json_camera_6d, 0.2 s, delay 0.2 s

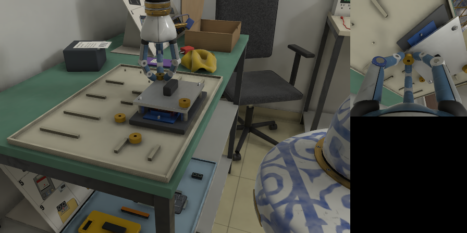R -39 -112 733, 1 86 51, 5 51 -86, 22, tips 0 -19 148, 16 10 148, -17 9 148. Base. Camera 1208, -1 -86 -51
{"arm": {"position": [-0.039, -0.112, 0.733], "rotation": [0.999, -0.031, 0.034, 0.045, 0.511, -0.858], "gripper": 0.022, "thumb": [0.000, -0.019, 0.148], "index": [0.016, 0.010, 0.148], "middle": [-0.017, 0.009, 0.148]}, "base": [0.000, 0.000, 0.000]}

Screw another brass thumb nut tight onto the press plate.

{"arm": {"position": [-0.039, -0.111, 0.733], "rotation": [0.848, 0.259, -0.462, -0.529, 0.438, -0.727], "gripper": 0.005, "thumb": [0.000, -0.006, 0.140], "index": [0.001, 0.000, 0.137], "middle": [0.000, 0.000, 0.137]}, "base": [0.000, 0.000, 0.000]}
